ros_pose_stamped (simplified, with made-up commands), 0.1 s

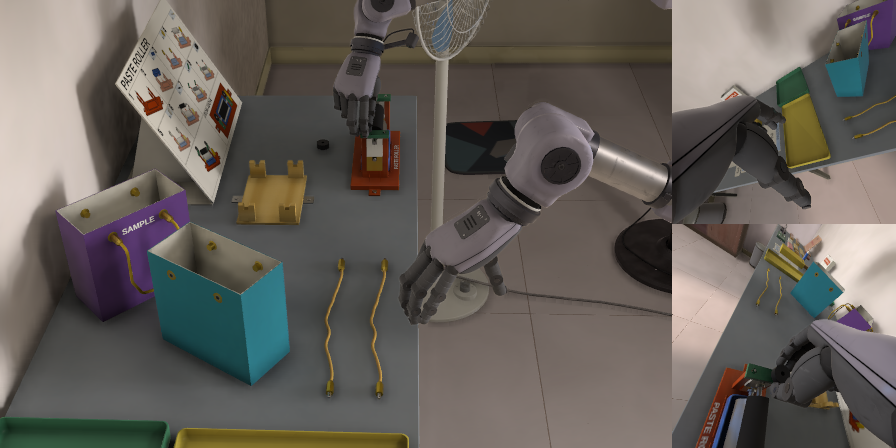R 355 -403 128, -1 0 -100, 54 84 0, 25, tips 15 26 124, 22 66 126, 5 66 126, -11 40 66, -27 38 59. L 400 320 287, 0 0 -100, -100 0 0, 96, tips 15 12 123, 26 -105 124, 5 -106 125, -16 -106 122, -40 -102 103. Base. Camera 697 1204 1041, -14 -81 -57, -98 19 -3
right_pose: {position: {x: 0.3554, y: -0.4034, z: 0.1285}, orientation: {x: -0.280, y: -0.960, z: 0.000, w: 0.003}}
right_gripper: {position: 0.0248}
right_thumb: {thumb_x: 0.0149, thumb_y: 0.0264, thumb_z: 0.1243}
right_index: {index_x: 0.0221, index_y: 0.0660, index_z: 0.1257}
right_middle: {middle_x: 0.0050, middle_y: 0.0663, middle_z: 0.1255}
right_ring: {ring_x: -0.0113, ring_y: 0.0404, ring_z: 0.0659}
right_little: {little_x: -0.0271, little_y: 0.0377, little_z: 0.0593}
left_pose: {position: {x: 0.4002, y: 0.3203, z: 0.2868}, orientation: {x: 0.708, y: -0.706, z: 0.000, w: 0.001}}
left_gripper: {position: 0.0960}
left_thumb: {thumb_x: 0.0150, thumb_y: 0.0120, thumb_z: 0.1231}
left_index: {index_x: 0.0259, index_y: -0.1054, index_z: 0.1244}
left_middle: {middle_x: 0.0050, middle_y: -0.1062, middle_z: 0.1253}
left_ring: {ring_x: -0.0161, ring_y: -0.1063, ring_z: 0.1217}
left_little: {little_x: -0.0397, little_y: -0.1020, little_z: 0.1032}
base: {forward: 0.0000, left: 0.0000, turn_left: 0.000}

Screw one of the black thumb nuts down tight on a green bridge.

right_pose: {position: {x: 0.3551, y: -0.4029, z: 0.1283}, orientation: {x: -0.297, y: -0.955, z: 0.000, w: 0.003}}
right_gripper: {position: 0.0176}
right_thumb: {thumb_x: 0.0149, thumb_y: 0.0275, thumb_z: 0.1244}
right_index: {index_x: 0.0212, index_y: 0.0602, index_z: 0.1257}
right_middle: {middle_x: 0.0050, middle_y: 0.0604, middle_z: 0.1255}
right_ring: {ring_x: -0.0115, ring_y: 0.0403, ring_z: 0.0654}
right_little: {little_x: -0.0271, little_y: 0.0377, little_z: 0.0591}
left_pose: {position: {x: 0.4000, y: 0.3204, z: 0.2868}, orientation: {x: 0.708, y: -0.706, z: 0.000, w: 0.001}}
base: {forward: -0.0001, left: -0.0002, turn_left: 0.000}
